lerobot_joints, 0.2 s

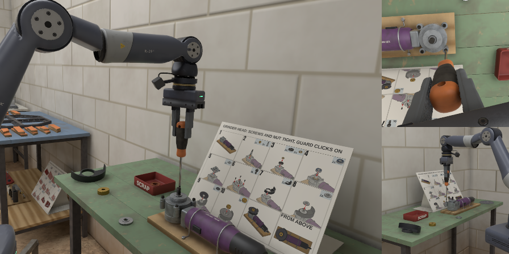R joints -15 38 49 0 93 -22, 584 137 255, 0 0 -100, -60 80 0, 31. Torso joints 453. Camera 348 -617 411, 32 93 -17, 95 -32 6
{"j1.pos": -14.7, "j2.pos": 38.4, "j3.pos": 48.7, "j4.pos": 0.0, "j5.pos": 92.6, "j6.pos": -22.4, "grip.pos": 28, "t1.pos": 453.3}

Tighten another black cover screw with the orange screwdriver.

{"j1.pos": -14.7, "j2.pos": 38.4, "j3.pos": 48.8, "j4.pos": -0.3, "j5.pos": 92.3, "j6.pos": -51.8, "grip.pos": 0, "t1.pos": 453.4}
